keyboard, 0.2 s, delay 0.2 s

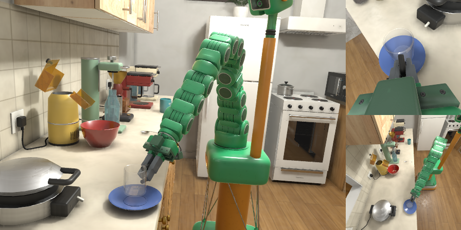R -60 365 811, -42 65 -64, -84 0 55, 15. Camera 430, 1 22 98, 100 -6 0

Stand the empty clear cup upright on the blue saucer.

> d2 f8 s4 x15
